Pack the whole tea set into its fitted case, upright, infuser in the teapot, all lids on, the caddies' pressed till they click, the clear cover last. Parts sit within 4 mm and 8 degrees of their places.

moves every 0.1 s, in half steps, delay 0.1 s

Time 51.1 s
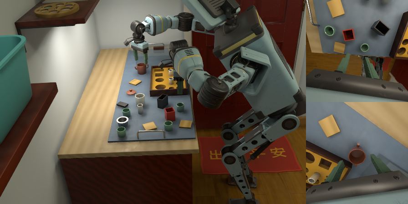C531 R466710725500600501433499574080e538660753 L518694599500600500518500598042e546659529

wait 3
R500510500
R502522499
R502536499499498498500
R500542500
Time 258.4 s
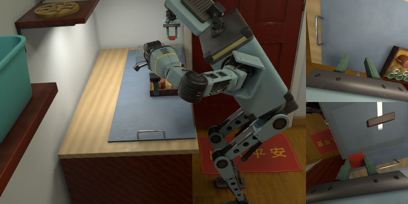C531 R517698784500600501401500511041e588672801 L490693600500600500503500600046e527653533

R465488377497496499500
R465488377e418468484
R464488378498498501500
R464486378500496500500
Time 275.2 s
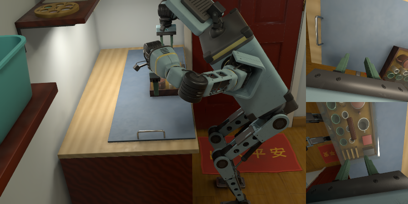C531 R507683709500600500400500503043e534650777 L490693600500600500503500600046e527653533

hold
hold
hold
hold
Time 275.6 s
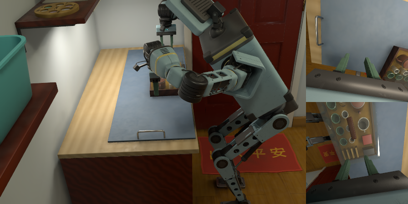C531 R507683709500600500400500503043e534650777 L490693600500600500503500600046e527653533

hold
hold
hold
hold
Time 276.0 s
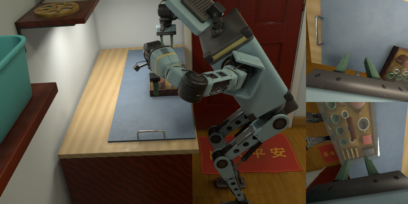C531 R507683709500600500400500503043e534650777 L490693600500600500503500600046e527653533

done
